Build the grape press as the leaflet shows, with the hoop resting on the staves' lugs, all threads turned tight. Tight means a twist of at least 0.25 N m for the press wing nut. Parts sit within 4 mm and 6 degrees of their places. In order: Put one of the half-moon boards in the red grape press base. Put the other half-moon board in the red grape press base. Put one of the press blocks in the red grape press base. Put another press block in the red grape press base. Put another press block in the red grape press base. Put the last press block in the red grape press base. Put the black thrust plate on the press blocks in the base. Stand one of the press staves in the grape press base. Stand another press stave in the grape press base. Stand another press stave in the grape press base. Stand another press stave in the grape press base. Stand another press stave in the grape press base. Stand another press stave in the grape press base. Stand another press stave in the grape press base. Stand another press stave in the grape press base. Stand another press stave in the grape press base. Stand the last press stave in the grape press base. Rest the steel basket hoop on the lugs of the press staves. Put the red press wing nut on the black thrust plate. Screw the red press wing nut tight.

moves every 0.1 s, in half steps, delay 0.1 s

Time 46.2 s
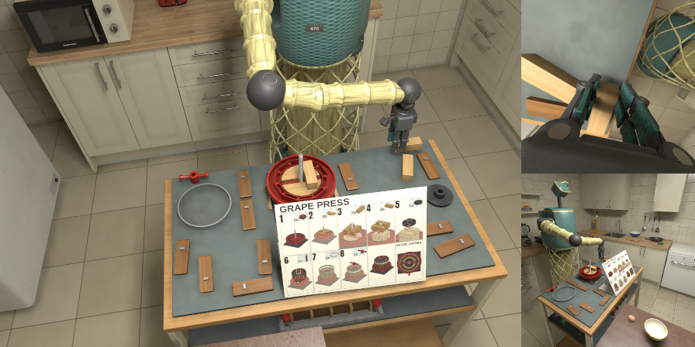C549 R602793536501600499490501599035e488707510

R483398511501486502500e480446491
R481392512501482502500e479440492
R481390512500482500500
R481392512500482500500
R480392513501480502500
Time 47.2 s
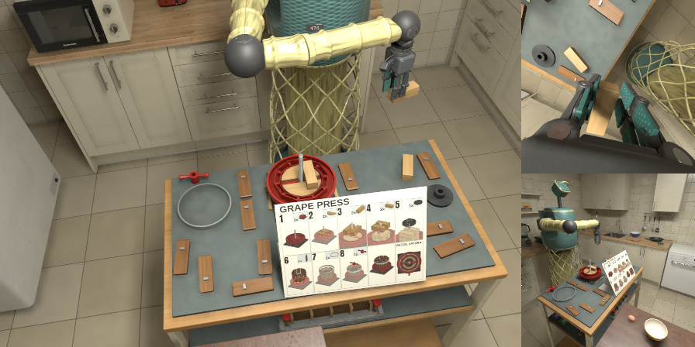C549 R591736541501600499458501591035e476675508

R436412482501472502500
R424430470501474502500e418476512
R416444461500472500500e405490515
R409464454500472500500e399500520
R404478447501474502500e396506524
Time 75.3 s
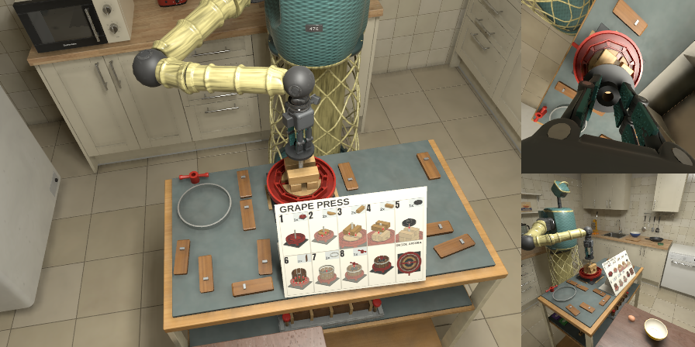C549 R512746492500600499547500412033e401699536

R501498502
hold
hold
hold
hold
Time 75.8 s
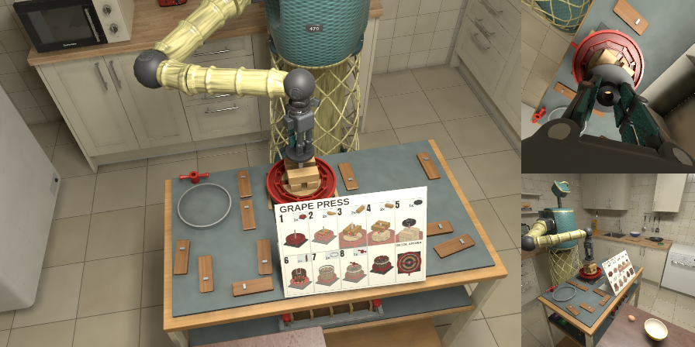C549 R512747492500600499547500412033e401700536

hold
hold
hold
R504506502501500502500
R507516503502500503500
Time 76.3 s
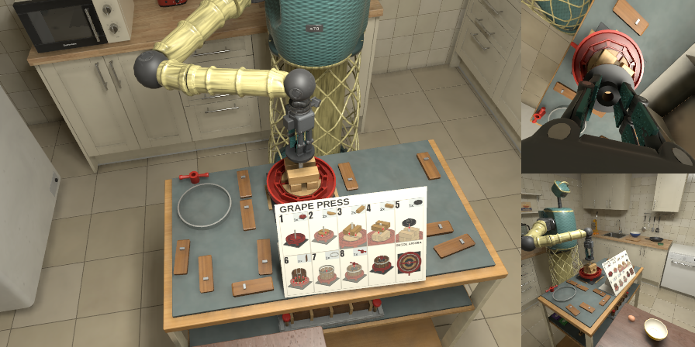C549 R512747492500600499547500412033e401700536

R504518502
R503516501
R501522502
R499528503
R500532500
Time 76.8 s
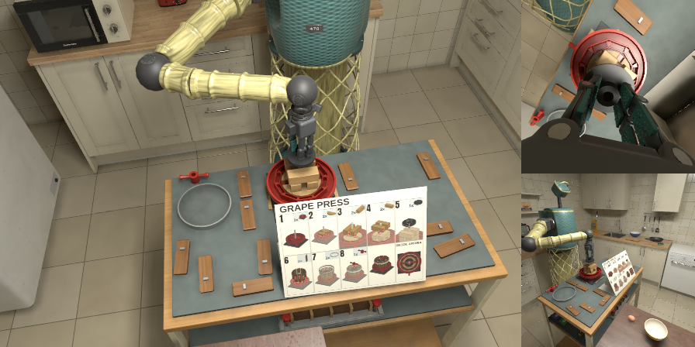C549 R513753492498600500547501412033e402702535

R500534500e500524504
R501532502
R501528502
R501514502
hold
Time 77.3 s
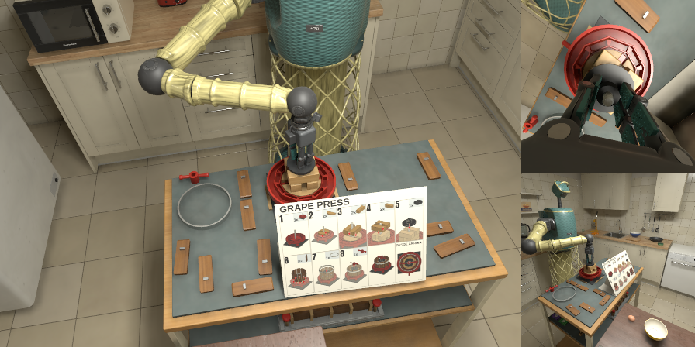C549 R513763492498600500547501412033e402708536

hold
hold
R500500500500500500513
hold
hold
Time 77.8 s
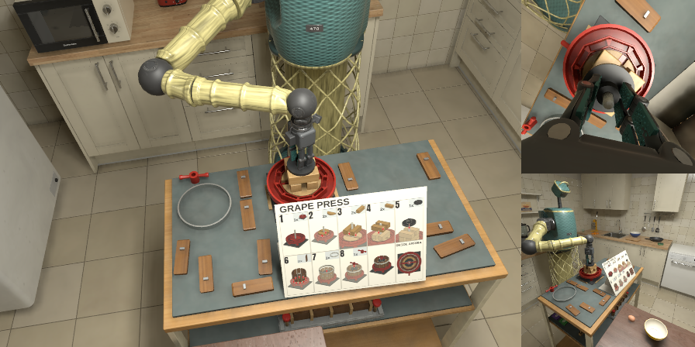C549 R513764492498600500547501412041e402708537

hold
R501496502
R501470502
R500444500498500501500
R490442492494490509500
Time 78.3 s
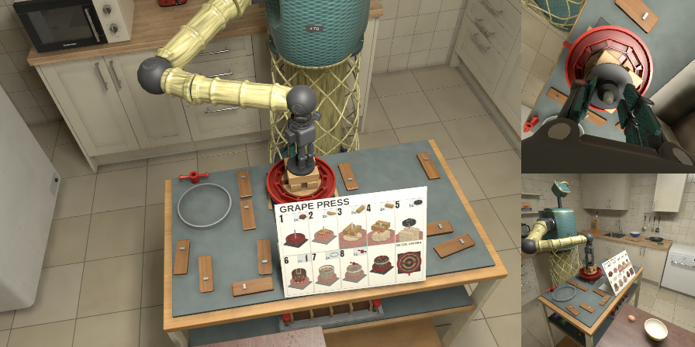C549 R513759492498600500547501412046e402706536

R480456487490480518500e507462488
R476472485488478522500e510470489
R475482483485476521500
R474486481482474521500
R472488482481474522500e496450498
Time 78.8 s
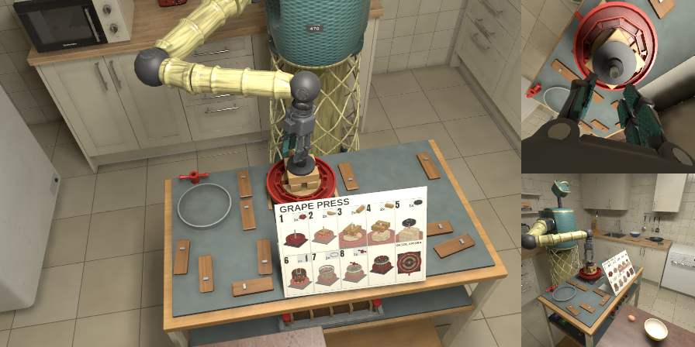C549 R507750488483598487563501422046e403697534

R472492482481476522500
R470498483481476519496
R466504484480474517500
R460514485478474517496
R456524488476476515500
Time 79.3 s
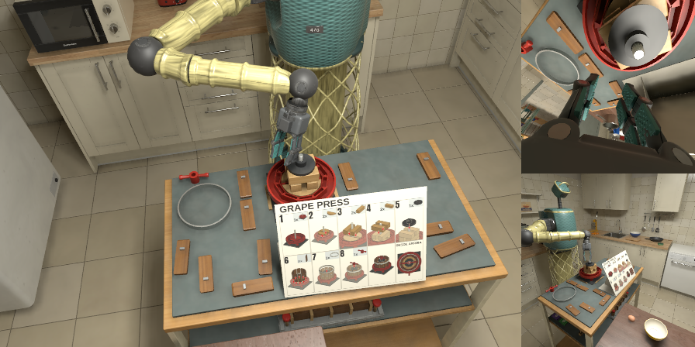C549 R498750484472589465579501439040e400688536

R452532488476476515500
R446544490478474514500
R441556490477474512495
R436566493476474511500
R437568495475474509500
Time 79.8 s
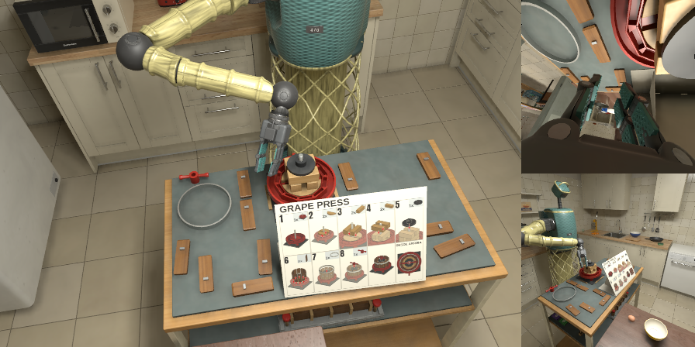C549 R484762481472575440591501460034e388689546

R445564495474474507500
R452558495474474507496
R459548495473476506500
R466538496473476506500
R473532496472474504500
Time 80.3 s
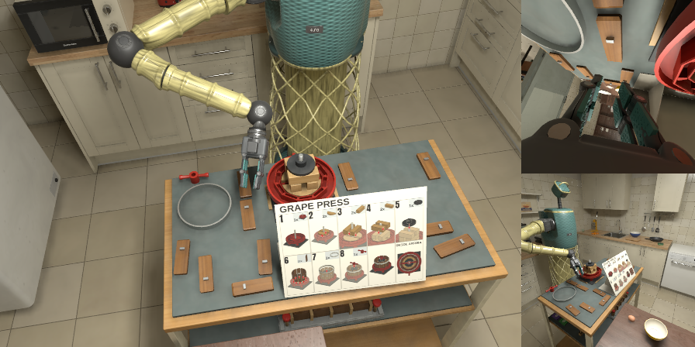C549 R470777479484556419598501482030e375697561

R479524497472474501500
R482520497474474500500
R485520495474474500500
R488526496475476497500
R489534498477478498500
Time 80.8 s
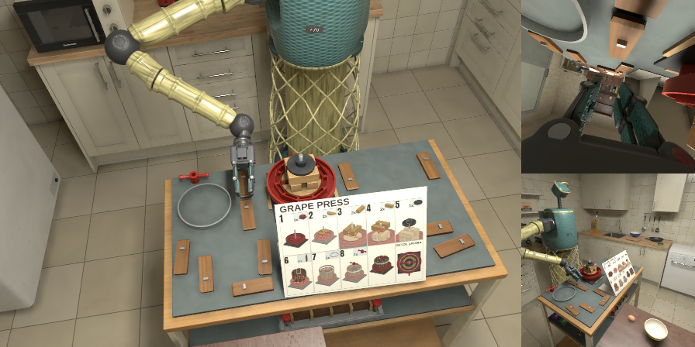C549 R465783478504534406600501505030e368704575

R493538500487486499500
R497534499494496499500
R502520499
R503508501
hold
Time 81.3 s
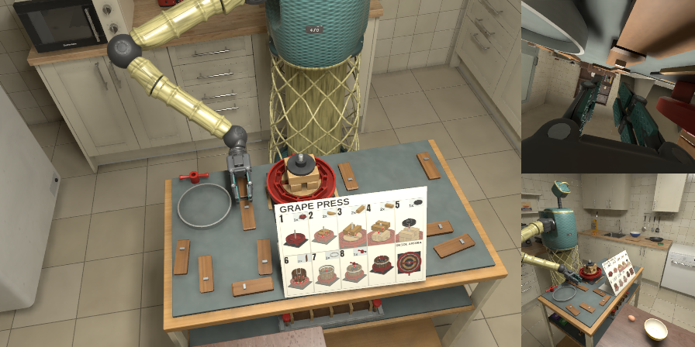C549 R464791478512526404599501513030e367710579

R500500500
hold
hold
hold
hold
hold
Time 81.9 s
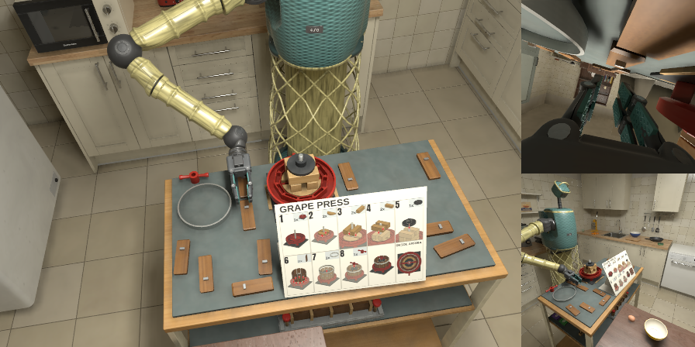C549 R464791478512526404599501513030e367710579

R504516500
R509532499
R507536500502500499500
R503528501
R501514502
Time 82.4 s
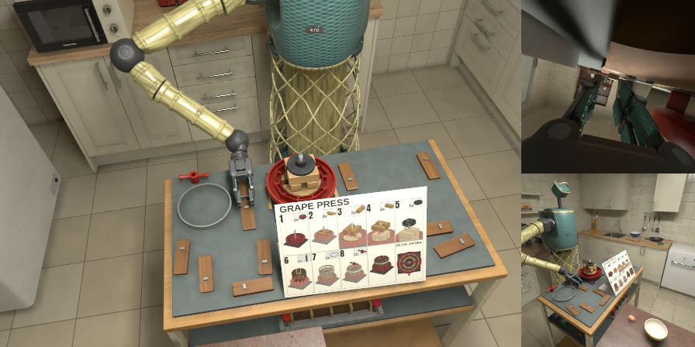C549 R465797478512526404599500513030e369713577

hold
hold
R502500499500500500477
hold
hold
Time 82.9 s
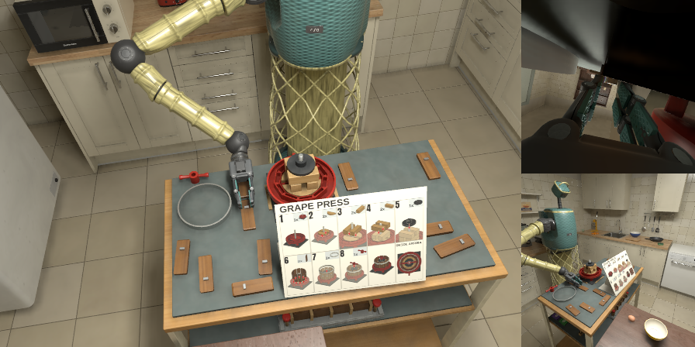C549 R465798478512526404599500513022e369714576

hold
hold
hold
R507472500503498501500
R513440499508496502500
R526418495519492504500
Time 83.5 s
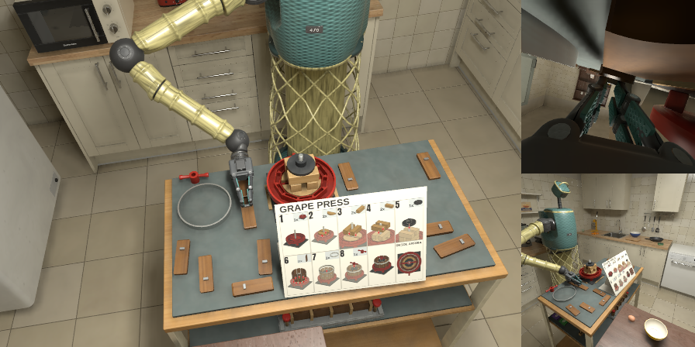C549 R466795478513528405599500514015e369712576

R539410494527490504500e490424495
R546412494530488507500e496416486
R546416494530488507500e504408476
R548422493530486507500
R553428494529486508500
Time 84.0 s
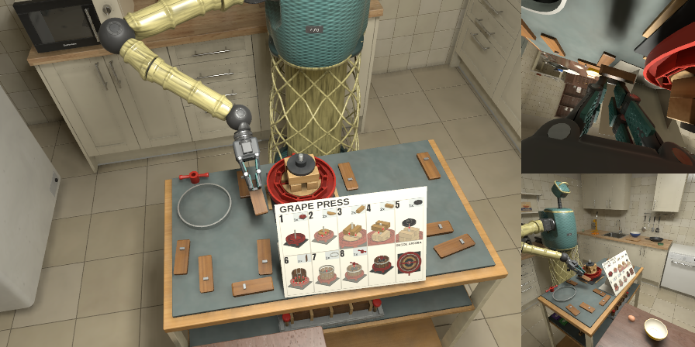C549 R476772476520551416597500524015e367692574

R560432490530488509500
R572444487534488512500
R584454487535486513500
R595466485535486513500
R602476485532486513500
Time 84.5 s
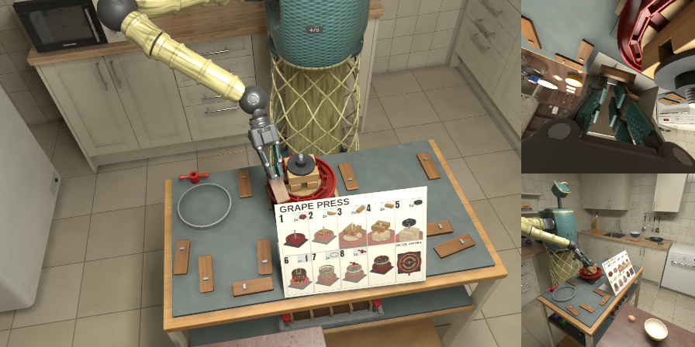C549 R494757474524574438593500536015e381661557

R605488482530486514500
R603498484531488516500e638426423
R599502484531488516500e634450431
R590504485530486517500e619474441
R577502486530486517500e600498448
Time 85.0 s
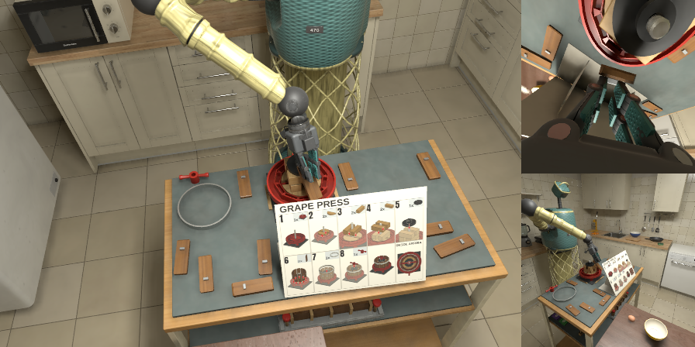C549 R521756469518592465588501547015e416638535

R563504491531486518500
R552504493531486518500
R541504493528486518500
R530504495526488519500
R521502496526488522500
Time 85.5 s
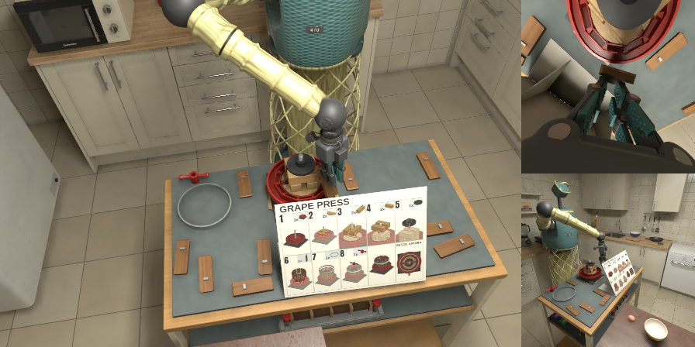C549 R536757466505600494581500559015e439641523

R515502497527486523500
R512504497526486522500
R507508500524486523500
R500512507517490520500
R488514515509496511500
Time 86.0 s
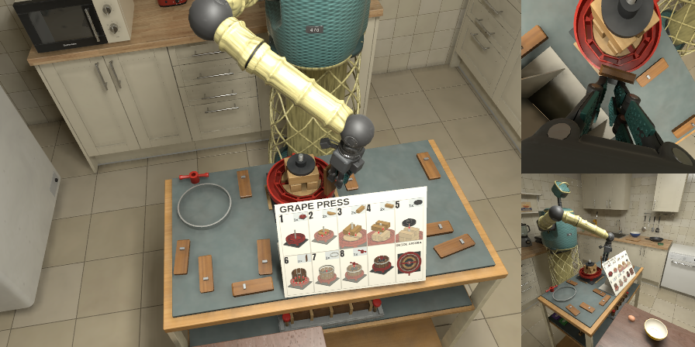C549 R539758465484597517573500569015e456648516

R483514518
R486510511
hold
hold
hold
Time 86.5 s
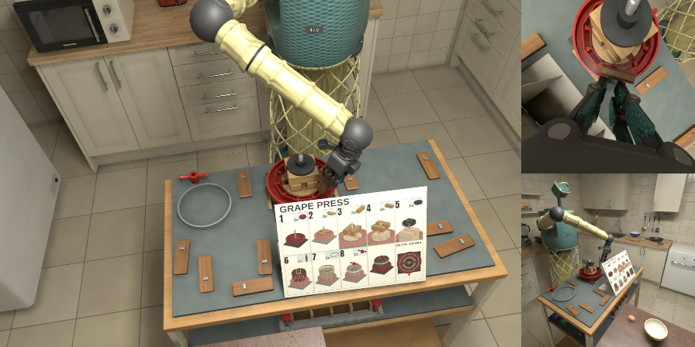C549 R536761468481596519572500569015e457649515

hold
hold
hold
R501500502
R496502505
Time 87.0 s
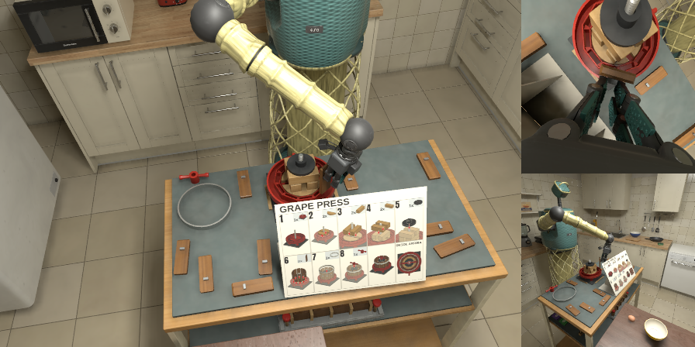C549 R537761468481596519572500569015e457649515

R481508512
R473514517
R476516515
R488516508498500501500
R498516501
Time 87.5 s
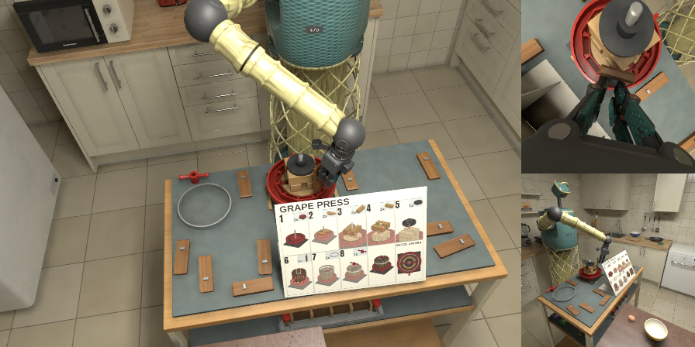C549 R532764471481596519572500569015e453649516

R503518498
R502518499
R500520500
R500522500
R500520500
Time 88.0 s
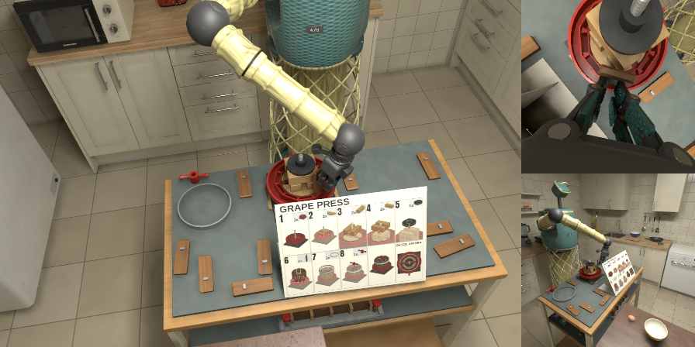C549 R532769471481596518572501569015e454652515

R500510500
hold
hold
R498500501500500500511
hold
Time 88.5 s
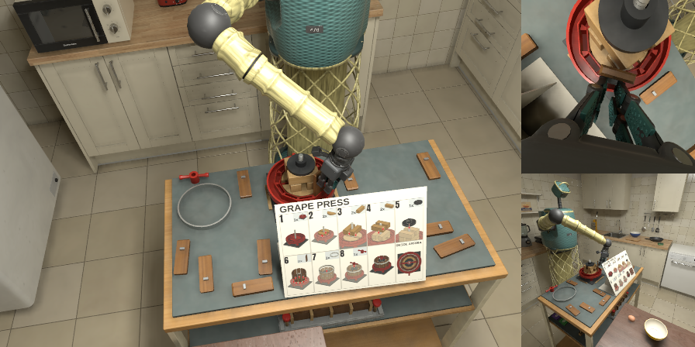C549 R532771471481596518572501569015e455654514

hold
hold
R501490497
R501464490498502497500
R491442479492506491500
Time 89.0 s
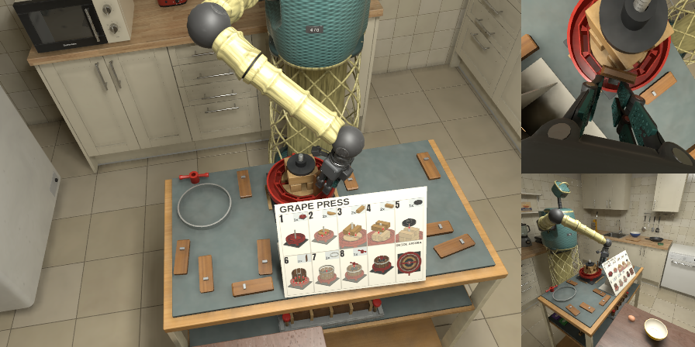C549 R532770471481596518572501569026e454653514

R472434471483510485500
R452440466478514481500
R436460470474516478500
R424482475474516478500
R414496477474516481500
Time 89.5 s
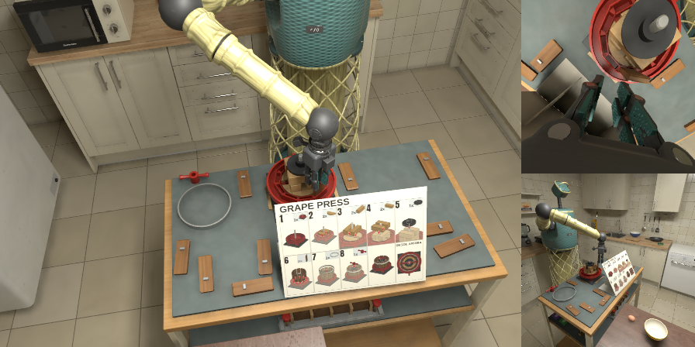C549 R520756463498600501580501560026e437644522

R407506481474516481500
R399514484472516482500
R399518487472516482500
R400524488473516484500
R400526488474516486503
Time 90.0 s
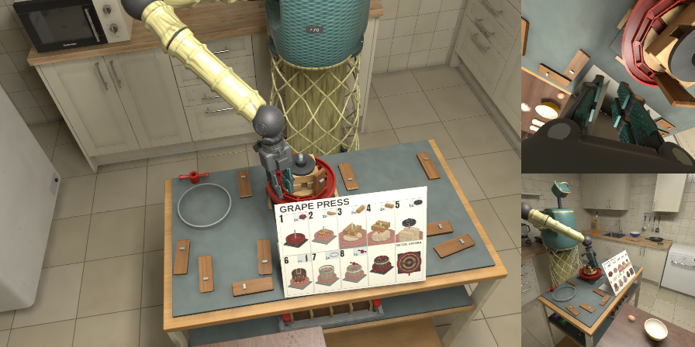C549 R494759458513596475588501547026e409643538

R400528488473516487500
R400528488471514488500e414542562
R399528487471514488500e413558565
R396530486472516490500e414572569
R397532483470516491500
